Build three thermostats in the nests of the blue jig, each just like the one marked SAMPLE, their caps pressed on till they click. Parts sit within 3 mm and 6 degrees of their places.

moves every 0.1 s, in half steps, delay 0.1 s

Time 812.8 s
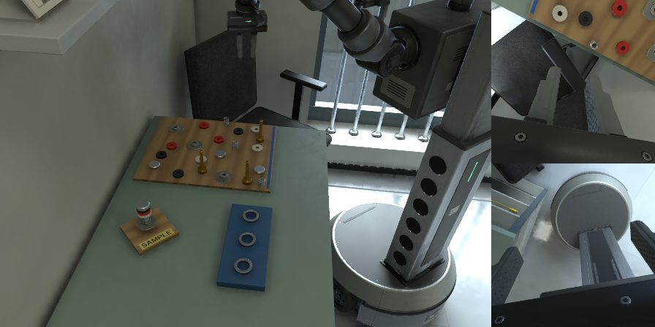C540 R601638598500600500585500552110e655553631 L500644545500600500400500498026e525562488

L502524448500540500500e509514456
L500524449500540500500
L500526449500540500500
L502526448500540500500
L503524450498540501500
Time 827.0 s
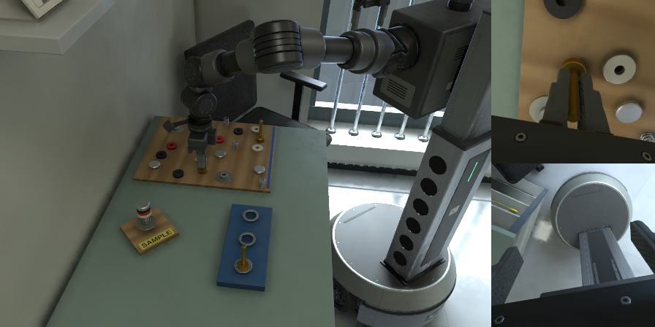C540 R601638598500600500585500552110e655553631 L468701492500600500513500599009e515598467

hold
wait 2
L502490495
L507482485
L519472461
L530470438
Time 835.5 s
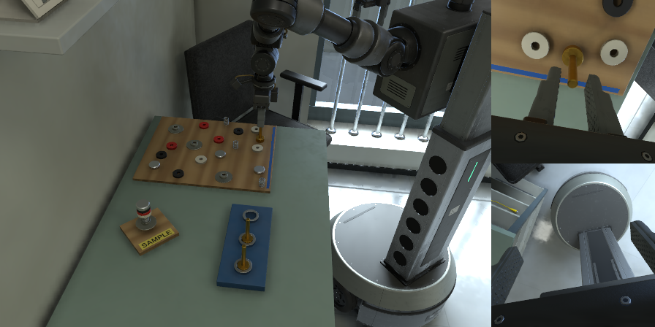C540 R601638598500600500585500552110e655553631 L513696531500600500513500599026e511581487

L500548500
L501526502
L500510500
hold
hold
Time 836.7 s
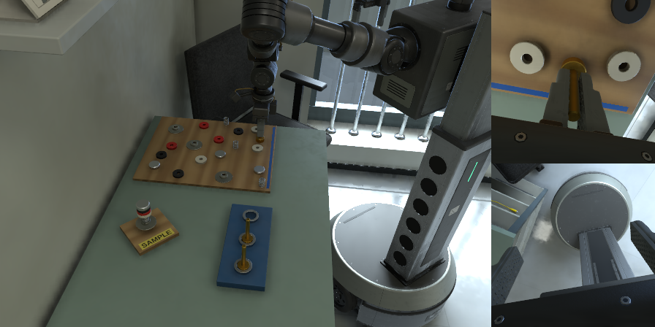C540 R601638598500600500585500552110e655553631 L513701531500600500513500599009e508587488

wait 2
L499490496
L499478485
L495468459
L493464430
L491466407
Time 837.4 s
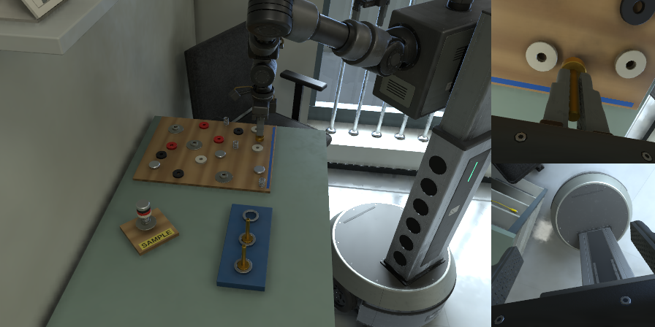C540 R601638598500600500585500552110e655553631 L511695522500600501513499599009e514581481

L491472395
L488480389
L488486387498500501500
L487488385
L488490387e555474465
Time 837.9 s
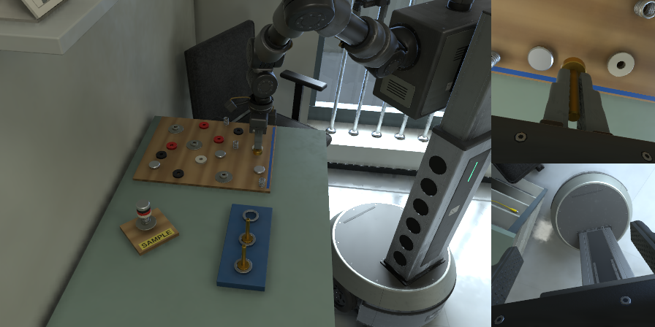C540 R601638598500600500585500552110e655553631 L509691498500600501513499599009e531571467

L487492385e548480469
L488494387
L488496387
L488498387
L488500387
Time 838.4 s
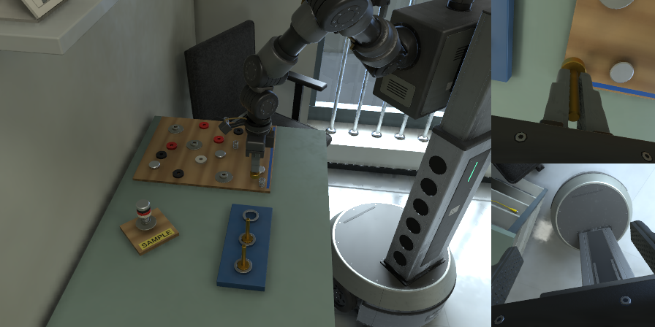C540 R601638598500600500585500552110e655553631 L506690467500600501513499599009e542568459

L488502387
L489506395
L491508407
L492512433
L495512457
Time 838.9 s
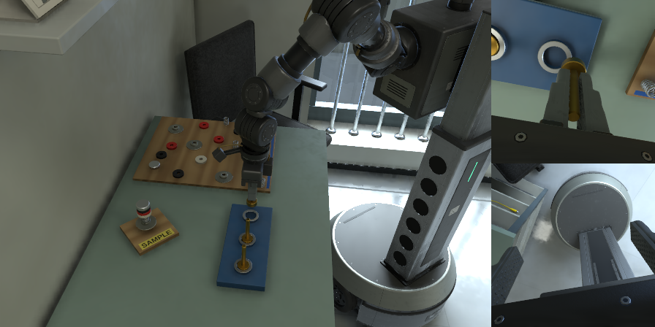C540 R601638598500600500585500552110e655553631 L503692445500600500513500599009e544572454

hold
L500500496
L502498499
hold
hold
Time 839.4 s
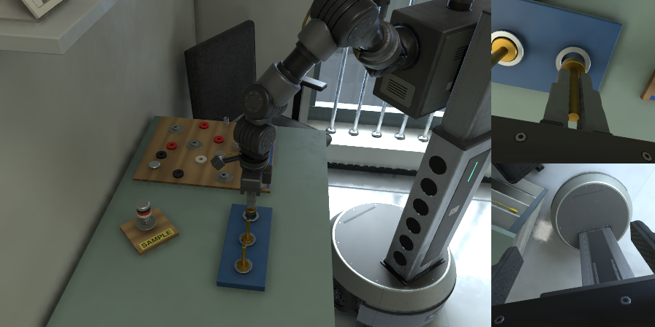C540 R601638598500600500585500552110e655553631 L503693443500600500513500599009e544573453

L500504500501500508500
L503510501502500516500
L504512500503500520500
L504510499503500518500
L502508499502500512500
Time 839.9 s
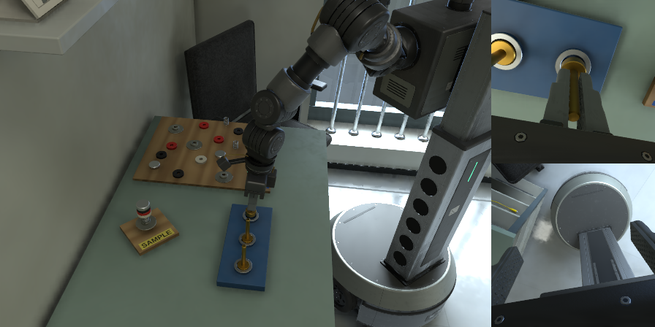C540 R601638598500600500585500552110e655553631 L504695443487599502513500599009e550574449

L500506500
L503504501
L504504500
L504502500499500498500
L502504499498500494500
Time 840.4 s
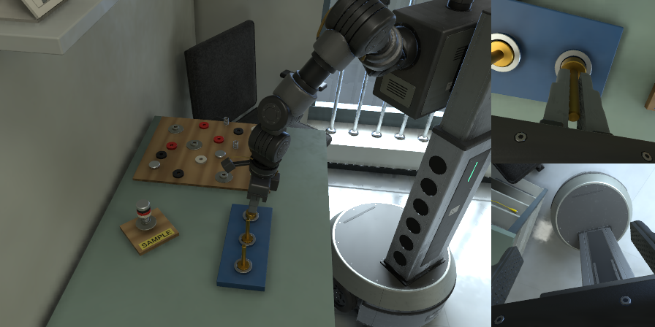C540 R601638598500600500585500552110e655553631 L504696443486599502513500599009e551575448

L500506500498500488500
L496508501497500482500
L496510501497500482500
L498508501499500485500
L500504500
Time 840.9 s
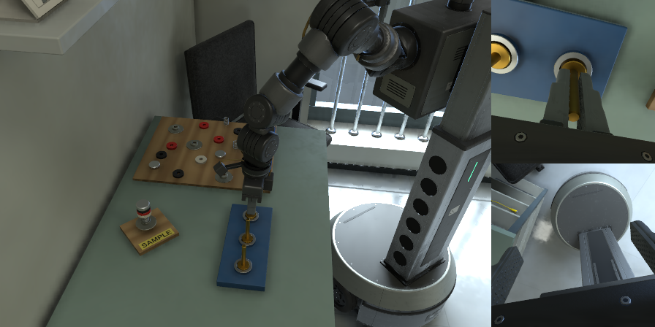C540 R601638598500600500585500552110e655553631 L503698443499600500513500599009e542577452

L500500500499500498500
hold
hold
hold
L500500500500500500510
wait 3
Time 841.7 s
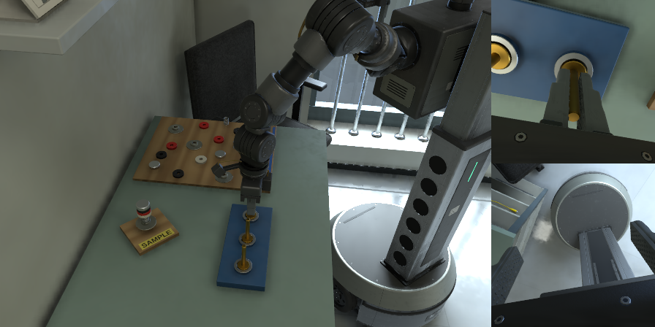C540 R601638598500600500585500552110e655553631 L503698443500600500513500599009e542577452

hold
hold
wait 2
L500486500
L500468500
L500442500
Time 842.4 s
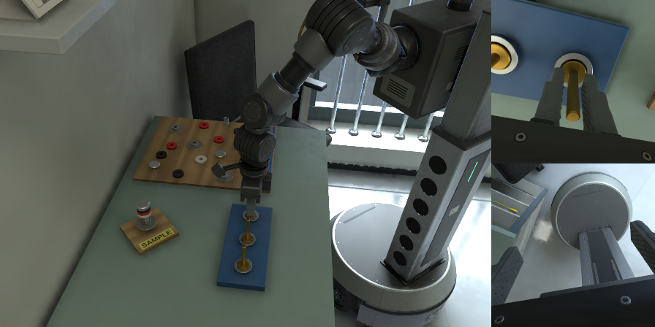C540 R601638598500600500585500552110e655553631 L503696443500600500513500599019e543575453

L501426504500500500518
L496428517
L487444533
L472472562
L460494587
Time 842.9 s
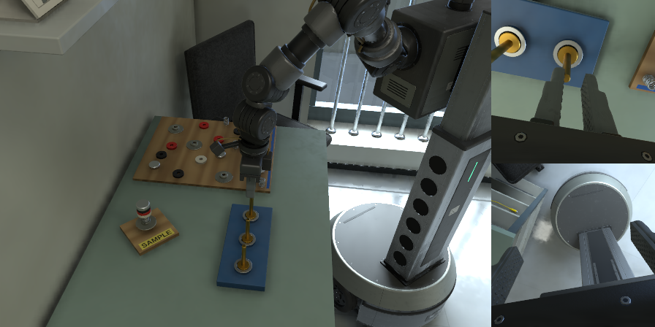C540 R601638598500600500585500552110e655553631 L501681449499600500513500599033e546566458

L454514605
L454524607
L456536606
L458544599
L461554589
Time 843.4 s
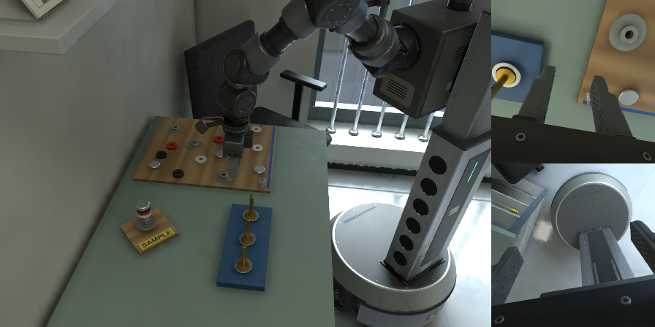C540 R601638598500600500585500552110e655552631 L490687472500600500513500599037e532571466

L466558575
L478552549
L490540525
L498520507
hold
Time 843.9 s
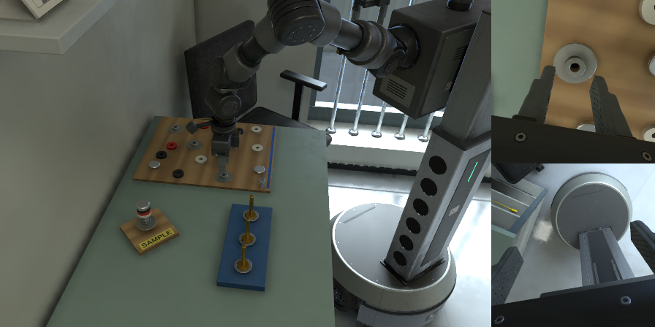C540 R601638598500600500585500552110e655553631 L484699485500600500513500599037e522581468

hold
hold
hold
L500512500
L500524500
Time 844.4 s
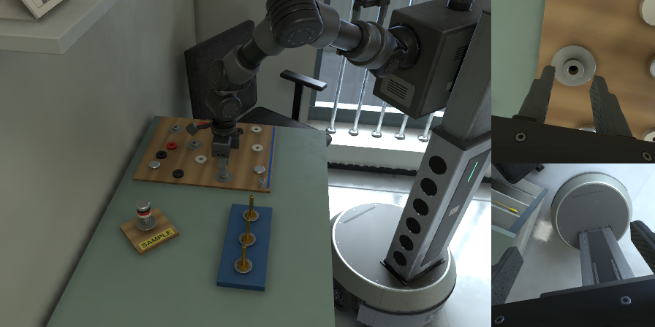C540 R601638598500600500585500552110e655553631 L484700485500600500513500599037e522581468

L500534500
L500532500
L500522500
hold
hold
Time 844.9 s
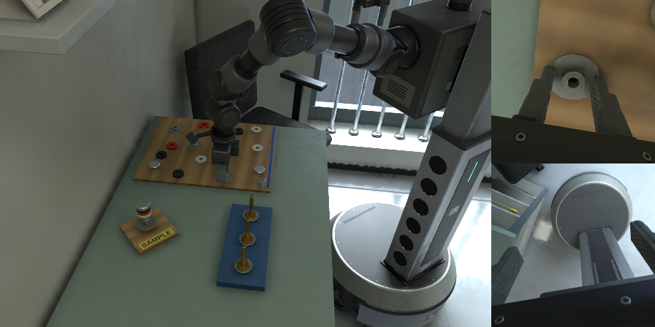C540 R601638598500600500585500552110e655553631 L484706485500600500513500599037e519586468

hold
L501500502500500500480
hold
hold
hold
